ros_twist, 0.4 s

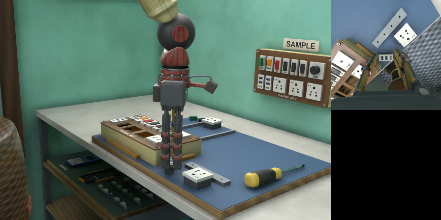R 526 -21 61, 0 0 -100, -37 -93 0, 55. Camera 304 -818 380, 24 94 -25, 97 -24 2

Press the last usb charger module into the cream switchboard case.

twist: {linear: {x: -0.001, y: 0.001, z: -0.001}, angular: {x: 0.00, y: 0.00, z: 0.00}}
gripper: {position: 0.038}
